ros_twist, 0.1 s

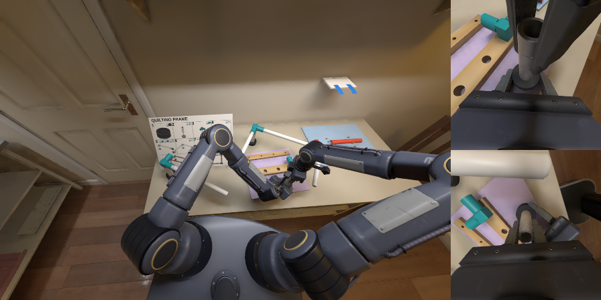R 399 -278 99, 0 -1 -100, -98 22 -1, 26. L 396 -274 28, 49 -59 -64, -76 -64 0, 54. Base. Camera 45 6 775, 58 7 -81, 11 -99 0

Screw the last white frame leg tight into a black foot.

right_twist: {linear: {x: -0.002, y: -0.008, z: -0.001}, angular: {x: 0.00, y: -0.01, z: -0.36}}
right_gripper: {position: 0.038}
left_twist: {linear: {x: 0.000, y: 0.000, z: 0.000}, angular: {x: 0.00, y: 0.00, z: 0.00}}
left_gripper: {position: 0.044}
cmd_vel: {linear: {x: 0.000, y: 0.000}, angular: {z: 0.00}}
